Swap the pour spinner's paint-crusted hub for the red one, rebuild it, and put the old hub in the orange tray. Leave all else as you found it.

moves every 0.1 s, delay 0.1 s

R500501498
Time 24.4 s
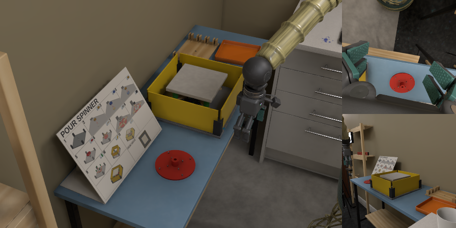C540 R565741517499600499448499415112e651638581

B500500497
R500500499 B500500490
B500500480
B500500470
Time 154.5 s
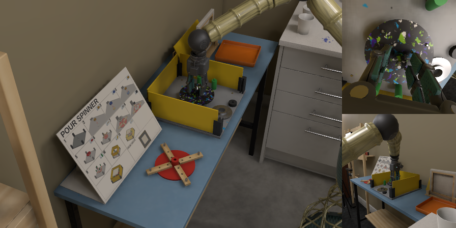C540 R529775619499600500591501458042e635682662

R499500500500500500460
R500500500500500500460
R500499499500500500460
hold
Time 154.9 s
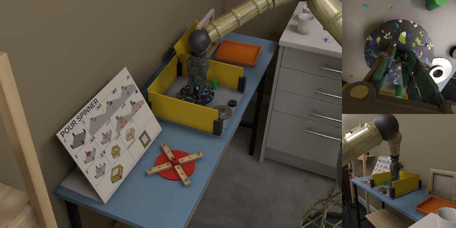C540 R528775619499600500591501458025e635682662

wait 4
R500499499
hold
hold
hold
R500491499
R500482499
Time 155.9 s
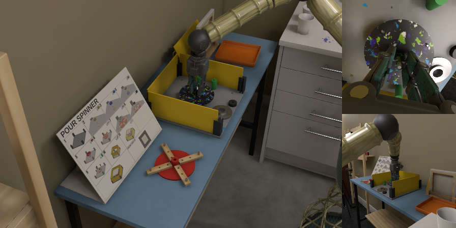C540 R528775619499600500591501457025e635682662

R501469499
R501461500e509487497
R501457501500501500500e509488497
R502462504500505500500e510488498
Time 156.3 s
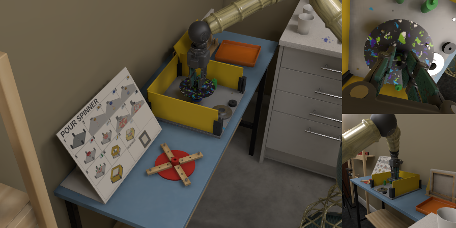C540 R529761619499600500590501457025e639677661

R508473515500516500500e515486501
R516484527500528500500e522486506
R523493539500540500500e530485510
R528498546500549499500e534485510
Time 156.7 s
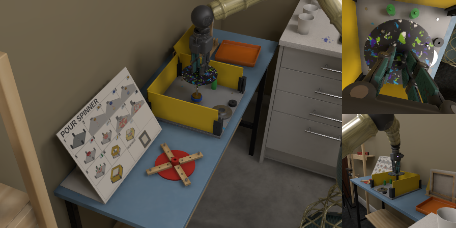C540 R533751627499600500573501432025e648670663

R529499549500552499500e535485509
R529499548500552500500e534485507
R529499549501552500500e532484505
R529499548501552499500e530485502
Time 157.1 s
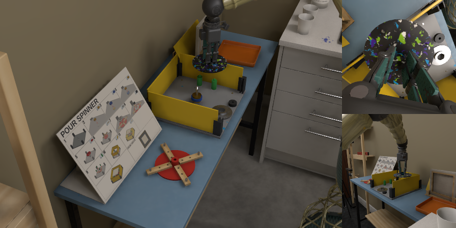C540 R544751646499600499514499401025e660666666

R528499548500552499500e528486500
R528499548500552500500e526486498
R529500549501552500500e524487497
R529504549501552499500e520488496
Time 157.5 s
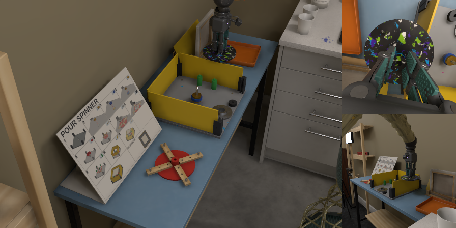C540 R557751667499600499440499420025e673660667

R529514548500552499500e514491496
R528523548500552500500e509493496
R529531549501552499500e503496496
R528534548501552499500e498498497
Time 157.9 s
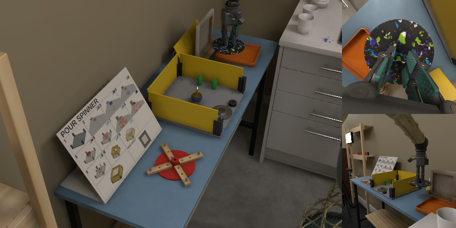C540 R570757688499600499401499487025e680656666

R528536547501552500500e494501498
R527533545501549500500e491502499
R521526536501538500500
R513516523501525500500
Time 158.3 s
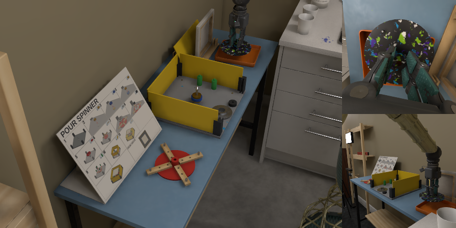C540 R582773709499600499420500560025e678657665

R507507511501513500500
hold
hold
hold
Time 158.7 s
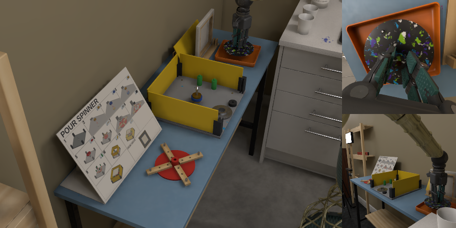C540 R586777716499600500436499577025e676657665

hold
hold
R499505499
R499511499
